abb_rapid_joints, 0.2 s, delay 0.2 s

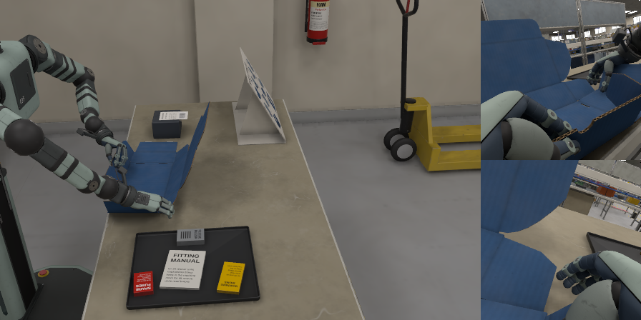R joints 93 44 34 94 -14 24 -31, 570 -212 29, 23 49 -84, 96 -24 12, 63, tips 14 1 104, 17 76 105, 3 77 105, -11 77 102. L joints 29 52 96 122 -18 20 -94, 378 15 56, 9 -73 -67, -93 18 -32, 0, tips 13 -33 104, 18 -43 106, 4 -43 104, -10 -42 100. Torso joints 827. Base. Camera 864 -1530 975, -3 86 -50, 100 2 -1
T_ROB_R: MoveAbsJ [92.7,44.3,33.9,93.9,-13.7,24.4,-30.5], vmax, fine, tool0;
T_ROB_R: g_MoveTo 62.6;
T_ROB_R: Set_thumb [13.5,1.4,104.4];
T_ROB_R: Set_index [17.5,76.4,105.2];
T_ROB_R: Set_middle [3.1,76.8,105.1];
T_ROB_R: Set_ring [-10.5,76.9,101.8];
T_ROB_L: MoveAbsJ [29.1,52.1,95.7,121.5,-18.2,20.2,-94.3], vmax, fine, tool0;
T_ROB_L: g_MoveTo 0.0;
T_ROB_L: Set_thumb [13.0,-33.0,103.7];
T_ROB_L: Set_index [18.0,-42.5,105.5];
T_ROB_L: Set_middle [3.5,-43.4,103.9];
T_ROB_L: Set_ring [-10.0,-41.7,99.5];
Set_torso [827.2];
Set_base [0.0,0.0,0.0];

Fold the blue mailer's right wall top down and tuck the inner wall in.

T_ROB_R: MoveAbsJ [91.1,43.5,33.7,91.4,-15.0,22.9,-30.6], vmax, fine, tool0;
T_ROB_R: g_MoveTo 61.4;
T_ROB_R: Set_thumb [12.5,2.1,104.4];
T_ROB_R: Set_index [17.5,76.6,105.2];
T_ROB_R: Set_middle [3.1,76.4,105.1];
T_ROB_R: Set_ring [-10.6,76.8,101.8];
T_ROB_L: MoveAbsJ [29.0,51.2,95.5,120.4,-18.0,20.6,-94.5], vmax, fine, tool0;
T_ROB_L: Set_thumb [17.0,-70.0,80.7];
T_ROB_L: Set_index [14.9,-19.1,92.2];
T_ROB_L: Set_middle [3.9,-39.1,103.0];
T_ROB_L: Set_ring [-9.0,-37.6,97.5];
